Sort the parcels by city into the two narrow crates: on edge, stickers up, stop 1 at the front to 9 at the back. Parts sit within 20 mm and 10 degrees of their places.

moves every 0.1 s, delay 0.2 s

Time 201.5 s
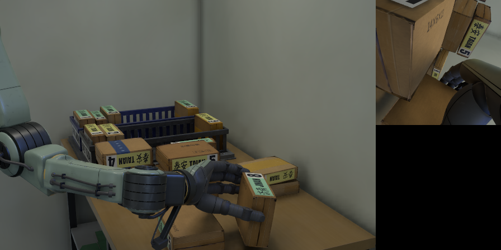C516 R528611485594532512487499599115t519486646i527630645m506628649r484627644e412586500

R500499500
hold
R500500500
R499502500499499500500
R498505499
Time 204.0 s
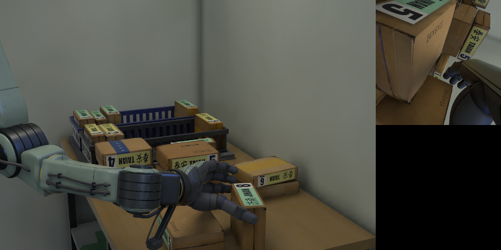C516 R525604485594533510489502599115t518470637i528643638m506643639r484643634e409587501

R501485505501525508500
R502492505502528508500
R503497505503528508500
R503498504504526507500
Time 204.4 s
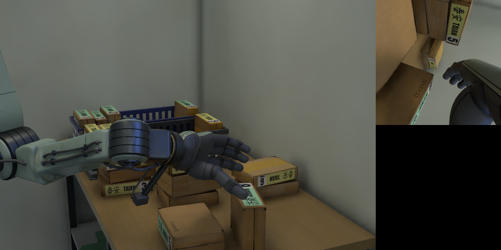C516 R526597485588543481520502598115t518470637i528643638m506643639r484643634e402592512

R503499503504525507500
R503499503504525506500
R503500504505524506500
R504500503506524506500
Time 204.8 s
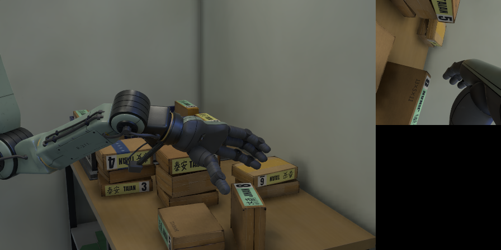C516 R526597485568555452557502582115t518470637i528643638m506643639r484643634e400594518

R505499502507525505500
R505499502507526504500
R505498501508527504500
R504499501509527503500
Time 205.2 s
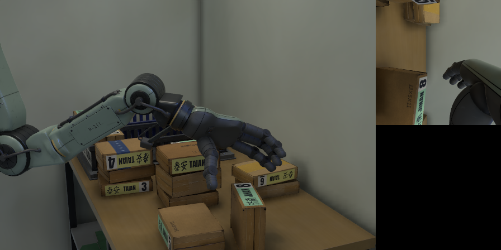C516 R527597486538566435586501551115t518470637i528643638m506643639r484643634e406592522

R504499501509528502500
R505499500510530502500
R505498499510531501500
R505499499510530499500
